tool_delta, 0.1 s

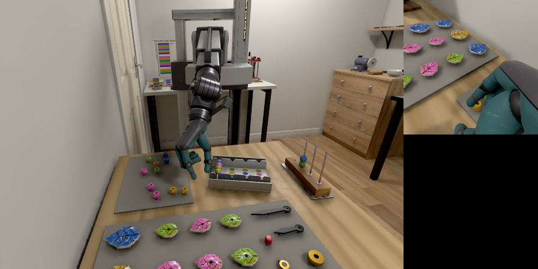R -10 311 470, 29 91 -31, -79 5 -61, 12, tips 15 26 122, 15 69 122, 7 36 87, -8 31 78, -18 32 70. Camera 372, -1 40 92, 100 2 0

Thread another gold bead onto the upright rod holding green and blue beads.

R489524500498501495501t500500500i500500500m500500500r500499499l500500500
